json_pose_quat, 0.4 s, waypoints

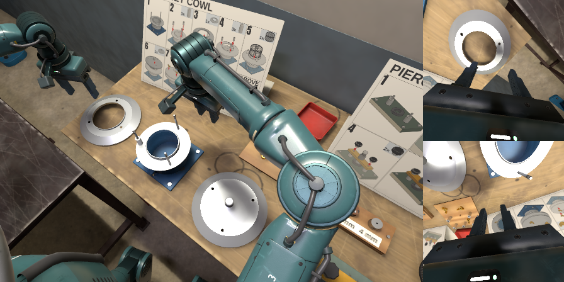R 539 -43 158, 12 -3 -99, 26 97 1, 30. L 509 343 118, 0 0 -100, -18 98 0, 68. Base. Camera 205 -221 690, 43 23 -87, 38 -92 -5
{"right": {"position": [0.539, -0.043, 0.158], "rotation": [0.060, 0.130, 0.990, -0.005], "gripper": 0.030}, "left": {"position": [0.509, 0.343, 0.118], "rotation": [0.000, -0.088, 0.996, -0.002], "gripper": 0.068}, "base": [0.000, 0.000, 0.000]}

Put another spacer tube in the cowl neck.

{"right": {"position": [0.619, -0.170, 0.087], "rotation": [0.112, 0.128, 0.985, -0.014]}, "left": {"position": [0.509, 0.342, 0.118]}}
